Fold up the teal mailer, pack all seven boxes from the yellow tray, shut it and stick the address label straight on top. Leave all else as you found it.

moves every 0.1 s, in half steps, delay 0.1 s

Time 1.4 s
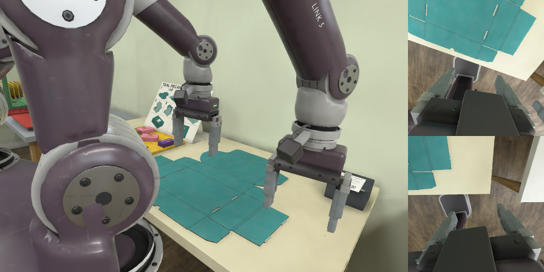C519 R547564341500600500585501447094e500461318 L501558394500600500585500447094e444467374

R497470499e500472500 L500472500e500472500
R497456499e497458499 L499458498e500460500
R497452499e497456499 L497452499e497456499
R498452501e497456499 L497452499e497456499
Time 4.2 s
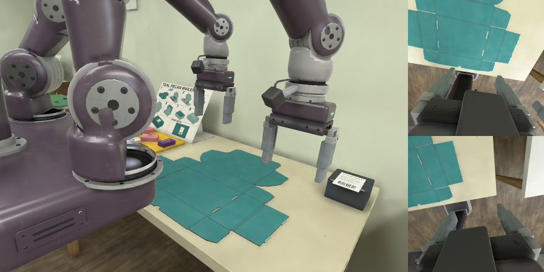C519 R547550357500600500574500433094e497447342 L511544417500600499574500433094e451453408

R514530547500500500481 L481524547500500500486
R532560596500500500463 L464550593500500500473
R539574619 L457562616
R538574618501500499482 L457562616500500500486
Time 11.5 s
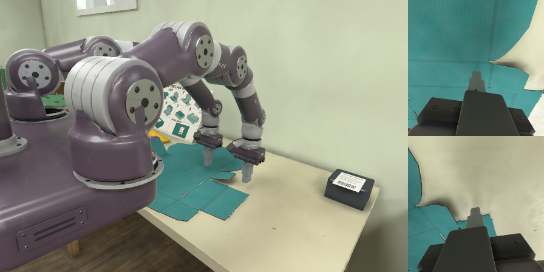C519 R546603445500600500574500432000e516503398 L512603476500600500574500433000e467502445

R532462414 L410462526
R494490396 L396492487
R468506388 L391508459
R453512388 L390512446
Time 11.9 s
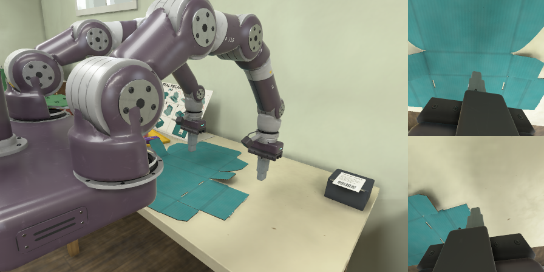C519 R553594428500600501574500432000e520489388 L494595481501600500574500433000e457487449

R449516389499498501500 L392516442
R448518388 L392518439
R448518388 L392518439
R448516388 L392518439
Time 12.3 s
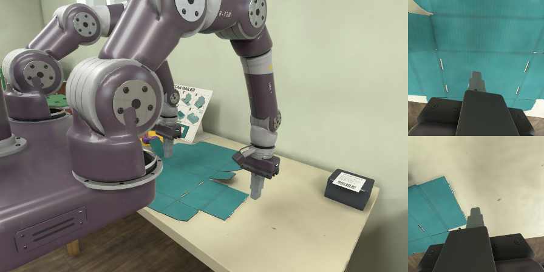C519 R544597404500600501574500433000e518480378 L471598470501600501574500433000e449477448

R446516389 L393518441
R449520395 L399520444499500501500
R462536421 L425536457
R476550454 L457550474
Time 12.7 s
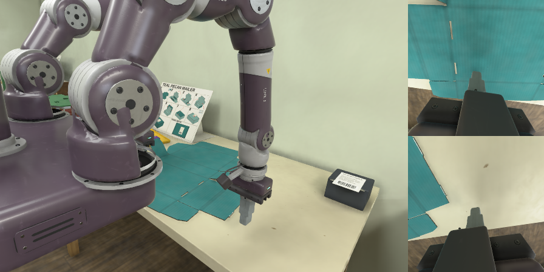C519 R533601381501600500574500433000e518477368 L449602457500600501574500433000e442475449

R489546480 L483544491
R497530494 L494530497
R501518499 L497520500
R499514499 L499514499
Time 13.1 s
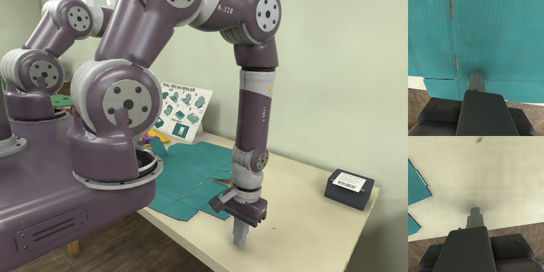C519 R530611374500600500574500433000e521484368 L443611454500600500574500433000e441484452

R499512499 L499512499
R500512500 L499516499
L499518499
hold
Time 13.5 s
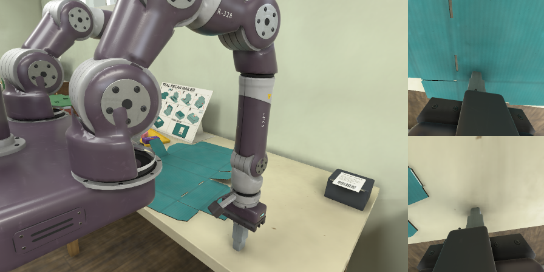C519 R530613374500600500574500433000e521486368 L443612454500600500574500433000e442485453

hold
R487466518 L499512499
R470428538 L499506499
R452434563500498500500
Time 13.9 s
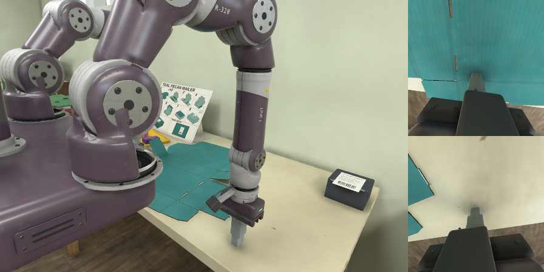C519 R529608377500600500574500433000e520484368 L443612454500600500574501433000e441485453

R435468579500494500500
R427490592501492501500
R425496599501492501500
R424498597501492501500
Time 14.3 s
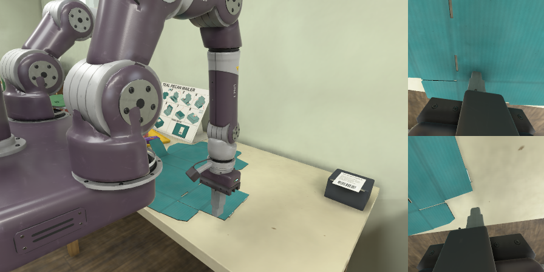C519 R515601394501600500577499436000e506476377 L443612454500600500574500433000e441485453

R423498599501492501500
R423500599501492501500
R423500599503492503500
R423498599503492503500
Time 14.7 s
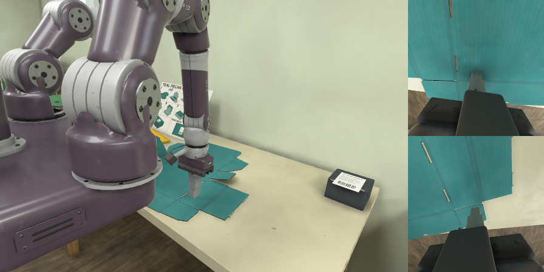C519 R499601414501600499580498441000e492478389 L443612454500600500574500433000e442485453

R426502593501494501500
R445524570501496501500
R467542541503496503500
R484540518
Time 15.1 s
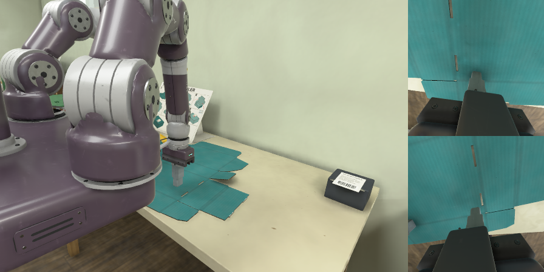C519 R485605431501600499583499444000e482484398 L443612454500600500574500433000e442485453

R494530505
R499520501
R500514500
R500512500
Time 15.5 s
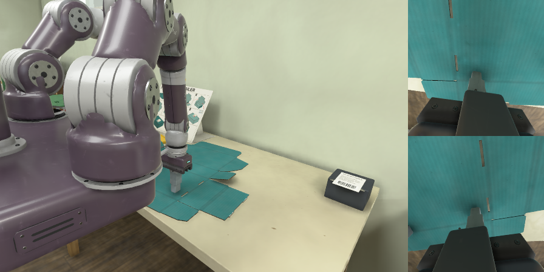C519 R484611433500600500583500444000e481491401 L443612454500600500574500433000e441485453

R499514499
R502508496 L503506497
R507506493 L509506495500502500500
R516506485500502500500 L519506488
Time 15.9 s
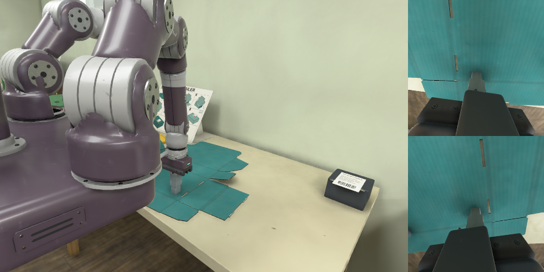C519 R484612432500600500583500445000e481492402 L443612454500600500574500433000e442485453

R526506478500504500500 L529506484500504500500
R534506472500506500500 L538506482500504500500
R539506469499506499500 L543506479499506499500
R544506465499506499500 L552506477499506499500
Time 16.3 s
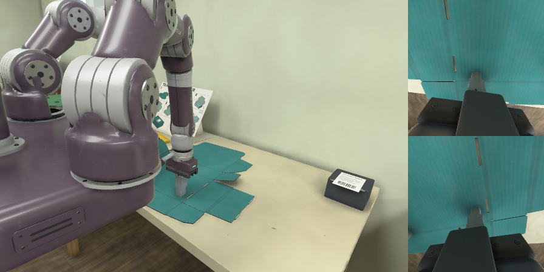C519 R490612428500600500581500442000e485491400 L449612451500600500572500431000e446485449

R548506464500506500500 L556506475500506500500
R551506461500506500500 L558506474500508500500
R551506461499506499500 L559506473500508500500
R551506461499506499500 L558506474500508500500
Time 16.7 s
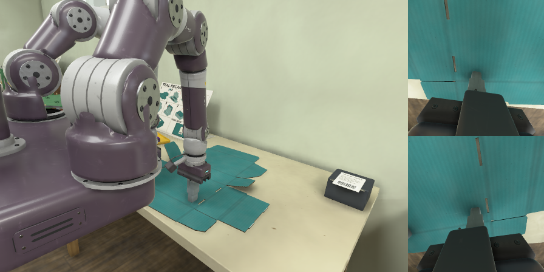C519 R500612421500600501579501438000e492490397 L461612445500600500569500427000e454485442

R548506461497506500500 L555506474500508500500
R545506464500508500500 L553504475501506499500
R501500501500500500514 L486500505500498500500
R501500501500500500505
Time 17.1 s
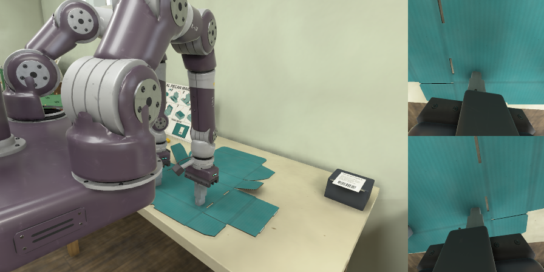C519 R505612418500600500578500437000e497489395 L467612442500600500566500425000e459486437

hold
hold
hold
R524462500 L500502500
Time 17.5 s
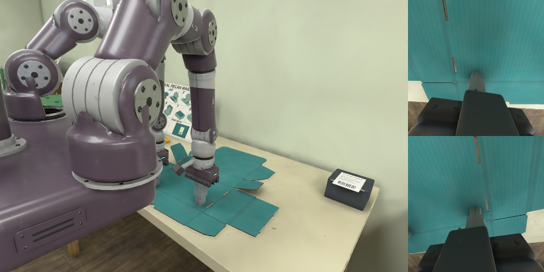C519 R505612418500600500578500437000e497489395 L466612443500600500567500426000e458485438

R552428503 L500504500
R583440513 L500508500
R605470525500498500500 L500510500
R616488531 L500512500
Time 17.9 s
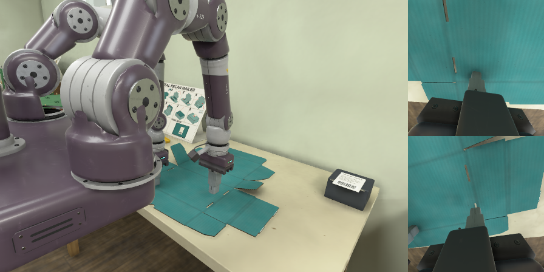C519 R518601420500600501578501437000e502482391 L466612443500600500567500426000e458486438

R618490533499498499500
R619490532500498497500
R618492533500496497500e533522500 Le497512497
R609500533
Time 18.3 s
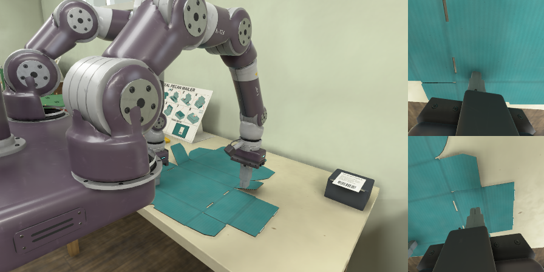C519 R543599427499600501579501439000e514489390 L466612443500600500567500426000e458486438

R596512531
R565534529
R534554525
R512542516
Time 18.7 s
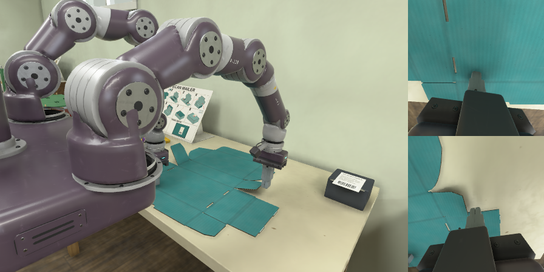C519 R559604434499600500580501439000e524502392 L466612443500600500567500426000e457486437

hold
hold
hold
R501500501
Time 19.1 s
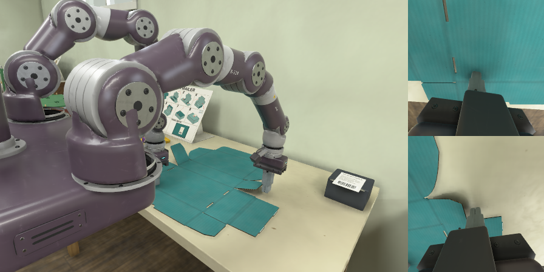C519 R560608435500600500580500439000e524509393 L466612443500600500567500426000e457486437

hold
R498500504
R491502511
R487504512
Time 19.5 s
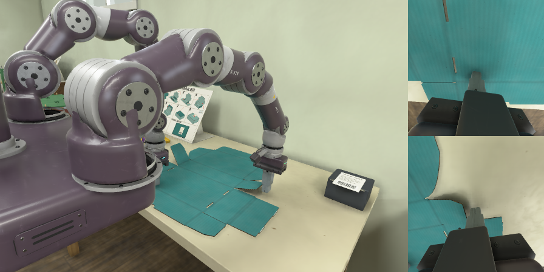C519 R560608436500600501580500439000e524509393 L466612443500600500567500426000e457486437

R487502509
R485488511
R481466515
R475454520
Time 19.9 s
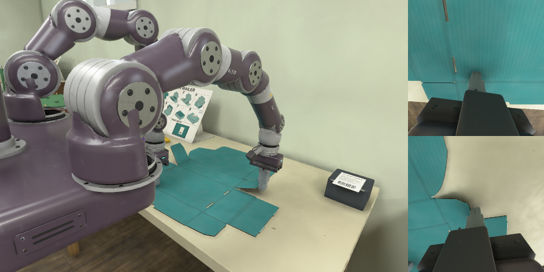C519 R557606438500600501580500439000e523508394 L466612443500600500567500426000e457486437

R468458524
R464464528
R459470530
R452478536
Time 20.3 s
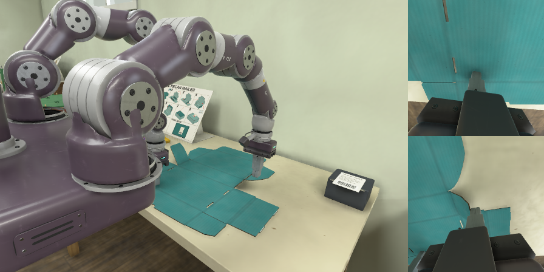C519 R551597443500600501580500440000e519500396 L466612443500600500567500426000e457486437

R447482543
R443494544
R445508543
R449522539
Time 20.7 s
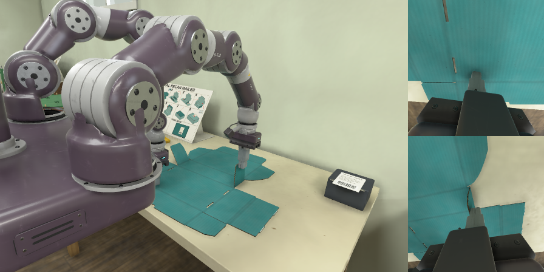C519 R539594452500600500580500440000e512498400 L466612443500600500567500426000e457486437

R455534536
R462546530
R472552523
R481550515
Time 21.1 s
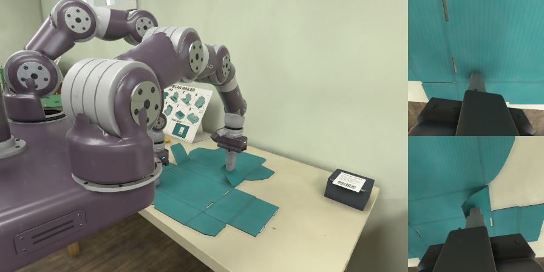C519 R530602459500600500580500439000e507506405 L466612443500600500567500426000e457486437

R490542510
R496532504
R499522501
R510488490
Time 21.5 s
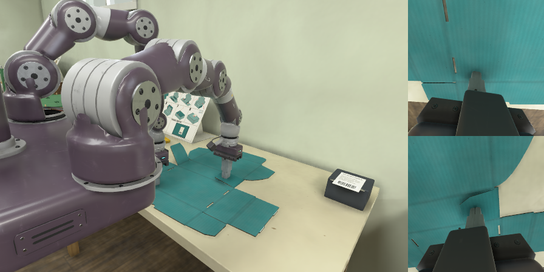C519 R528610460500600500580500439000e505514407 L466612443500600500567500426000e457486437

R528446477
R550420462
R569420448
R558446427
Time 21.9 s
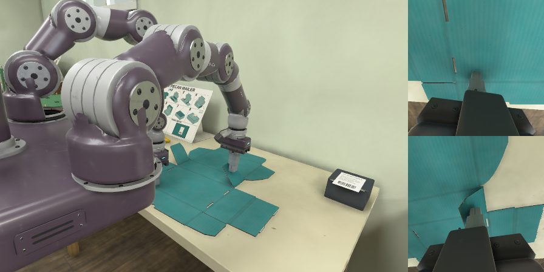C519 R536598455500600501580501440000e508505404 L466612443500600500567500426000e457486437

R522478406
R489502391
R471512386
R464516384
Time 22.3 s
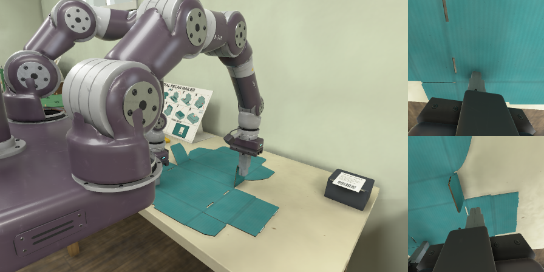C519 R539595434500600501580501439000e512490394 L466612443500600500567500426000e457486437

R461516384
R459518385
R459518385
R459518385
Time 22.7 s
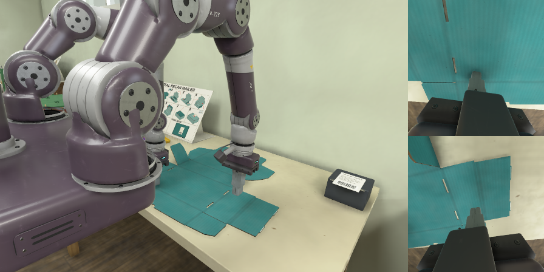C519 R531599410501600501579500439000e511480385 L466612443500600500567500426000e457486437

R459518385499498501500
R466528404
R477546437
R487550468
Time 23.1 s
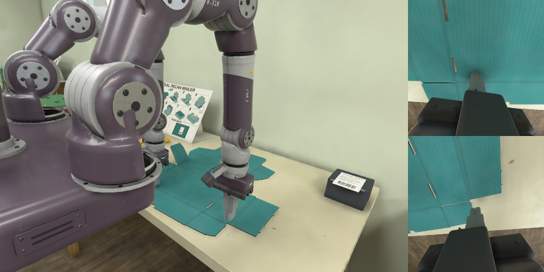C519 R524604388500600501580500440000e513478376 L466612443500600500567500426000e457486437

R495538488
R497524497
R500516500
R499514499
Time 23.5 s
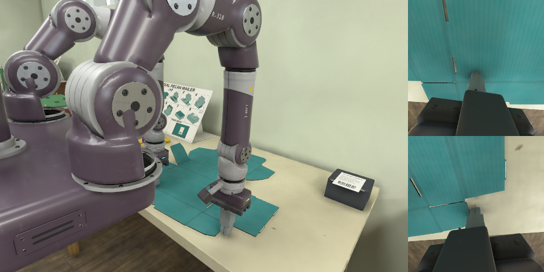C519 R523612386500600500580500440000e516485377 L466612443500600500567500426000e457486437

R500512500
R500510500
hold
hold
R499504501
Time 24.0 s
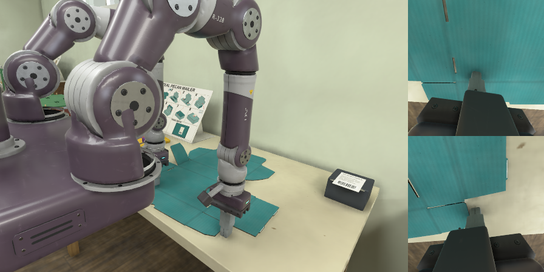C519 R523613385500600500580500440000e516486377 L466612443500600500567500426000e457486437

R497500503
R498498504
R498500504
R497500506
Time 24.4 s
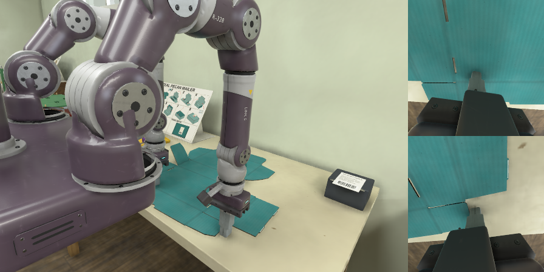C519 R523613386500600500580500440000e516486378 L466612443500600500567500426000e457486437

R494500505
R496502504
R497500503
R498496504
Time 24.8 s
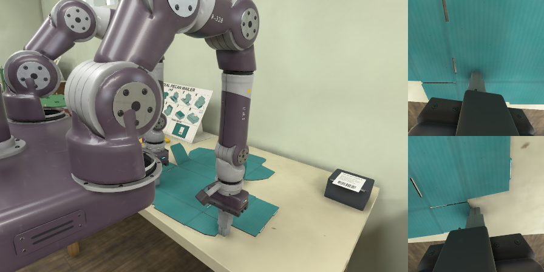C519 R522613387500600501580500440000e515486378 L466612443500600500567500426000e457486437

R498490504
R494474505e482478489 Le506510503
R491458508
R484450512
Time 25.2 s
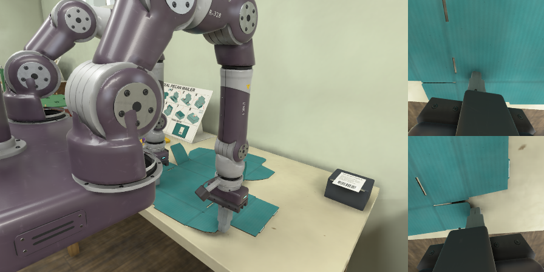C519 R522609387500600501580500440000e514484377 L466612443500600500567500426000e457486437

R478450518
R472456523
R466462528
R459472532
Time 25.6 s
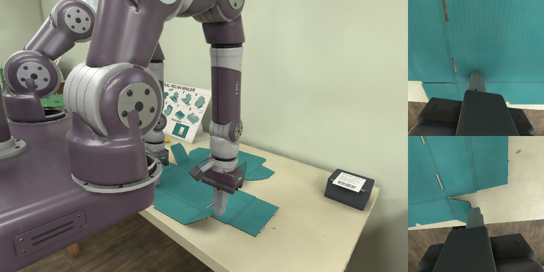C519 R517598390501600500580499440000e507474376 L466612443500600500567500426000e457486437

R453482538
R447492543
R446492545
R444502543
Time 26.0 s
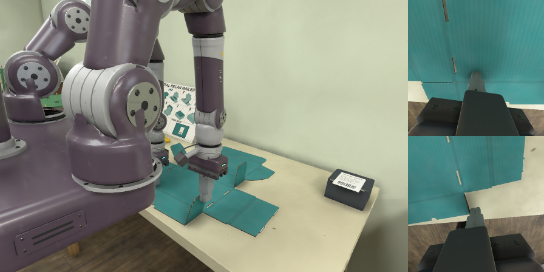C519 R507594398501600500580499440000e498470379 L466612443500600500567500426000e457486437

R447514543
R452528539
R456540535
R465550527
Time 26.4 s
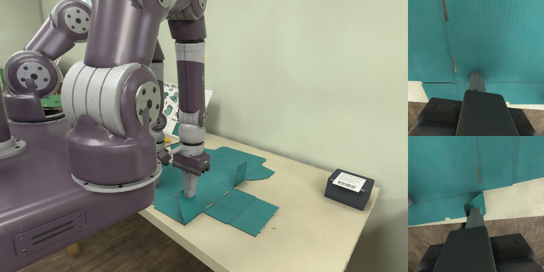C519 R496598406501600500580499440000e491473385 L466612443500600500567500426000e457486437

R475552520
R484546512
R493538507
R497526503
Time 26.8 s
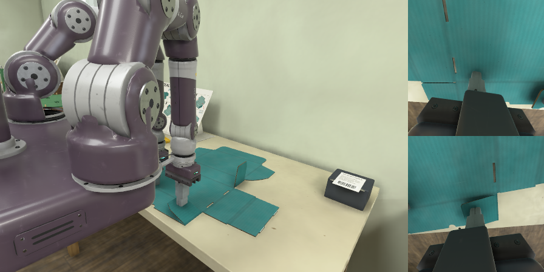C519 R491608410500600500580500440000e488482392 L466612443500600500567500426000e457486437

R503508497
R519468485
R539428469
R560418453
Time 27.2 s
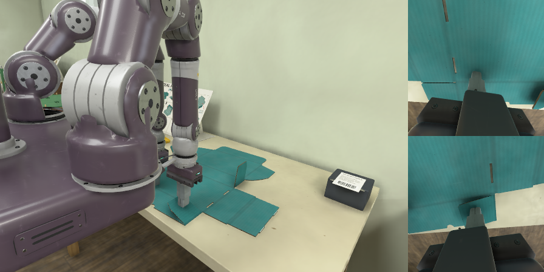C519 R494605408500600501580500440000e489482392 L466612443500600500567500426000e457486437

R577434445
R597460454
R612484470
R618504481
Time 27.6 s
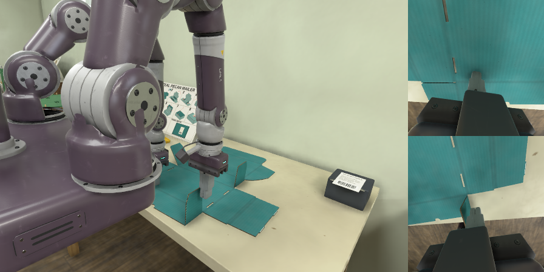C519 R512593399499600502580501440000e498470379 L466612443500600500567500426000e457486437

R622516491
R622524496
R622528499
R620528501
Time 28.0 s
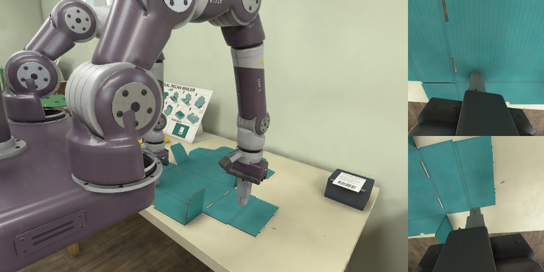C519 R537597397499600501580502440000e514476376 L466612443500600500567500426000e457486437

R615530500
R586544499
R552556501
R525548501
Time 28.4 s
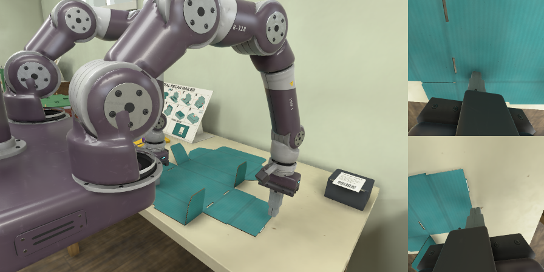C519 R557605398499600501580501440000e527488375 L466612443500600500567500426000e457486437

R508530500
R500518500
R500514500
R501514501
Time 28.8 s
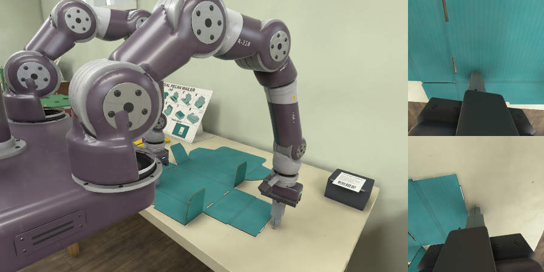C519 R559612398500600501580501440000e530495376 L466612443500600500567500426000e457486437

R500514500
hold
hold
R499504501
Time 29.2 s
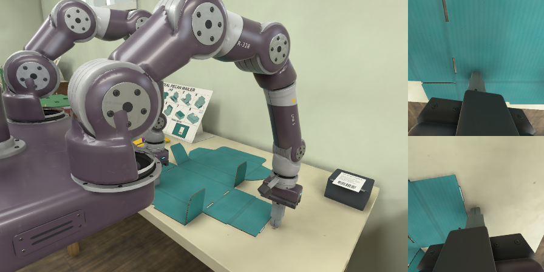C519 R559613398500600501580500440000e530496376 L466612443500600500567500426000e457486437

R496498504
R493498507500500500500
R491498508
R490500507
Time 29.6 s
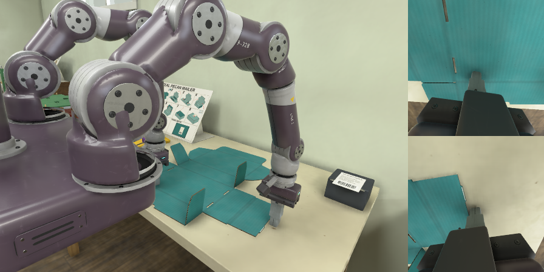C519 R558612399500600500580500440000e530496376 L466612443500600500567500426000e457486437

R491502505
R496502504
R496500504
R497496503
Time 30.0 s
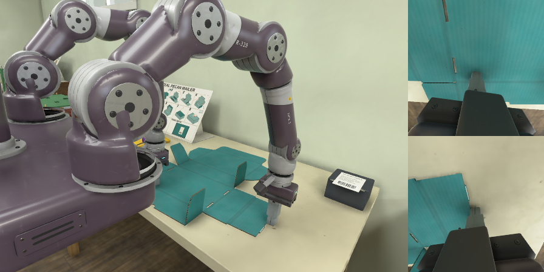C519 R557613400500600500580500440000e529496377 L466612443500600500567500426000e457486437

R497490503
R493474504
R490460507
R484454509
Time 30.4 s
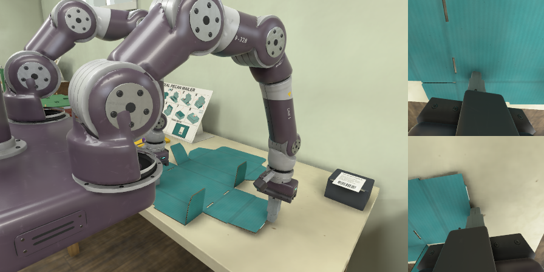C519 R557609400500600500580500440000e528493377 L466612443500600500567500426000e457486437

R478454515
R472458520
R465464524
R461472528
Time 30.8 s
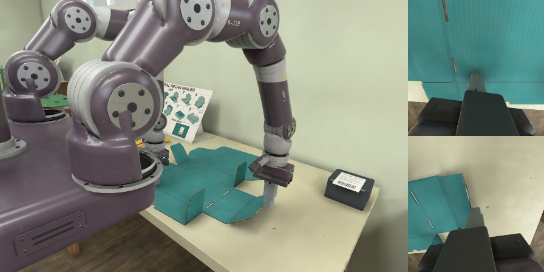C519 R553599403501600500580500440000e524485377 L466612443500600500567500426000e457486437

R456482532
R446490539
R439498546
R442506546
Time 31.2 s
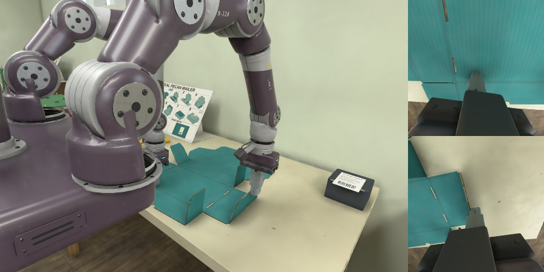C519 R543594410500600500580500440000e517480380 L466612443500600500567500426000e457486437

R446520542
R455534536
R465538527
R496516504
